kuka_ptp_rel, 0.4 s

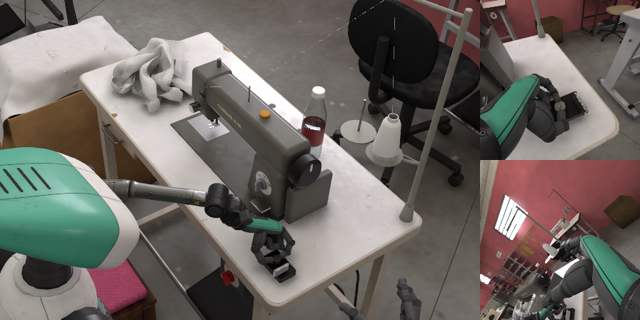R joints 17 32 19 108 -80 54 -144, 543 -265 312, 20 98 1, 98 -20 8, 96, tips 15 -12 123, 21 106 124, 4 106 125, -13 107 122, -28 104 102. L joints 55 39 -60 88 -124 41 -133, 600 67 18, -5 -52 -86, -100 9 0, 7, tips 18 -32 106, 19 -63 107, 6 -45 63, -10 -43 56, -22 -42 51. Torso joints 211. Camera -93 -698 1315, 43 58 -69, 82 -57 4

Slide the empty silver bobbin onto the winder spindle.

L: GRIP(0.0)
L: SET_thumb({thumb_x -1.0, thumb_y 7.7, thumb_z 3.8})
L: SET_index({index_x -1.2, index_y -7.2, index_z 4.1})
